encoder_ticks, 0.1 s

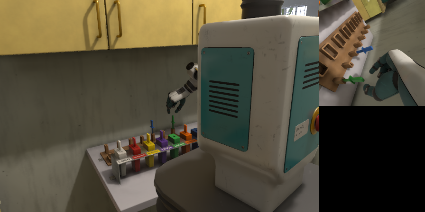R joints 55 27 49 61 -86 -99, 642 -378 144, 42 0 -91, 21 97 10, 16, tips 15 25 124, 15 68 125, 6 44 74, -10 41 66, -21 39 59. Torso joints 386. Base. Camera -218 389 517, 75 -59 -28, -63 -78 -3
2670,2360,2609,2744,1070,927,16,15,25,124,15,68,125,6,44,74,-10,41,66,-21,39,59,386,0,0,2048

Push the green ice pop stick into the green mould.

2677,2356,2561,2748,1087,879,10,15,29,124,15,64,125,6,44,74,-10,41,65,-22,39,59,386,0,0,2048
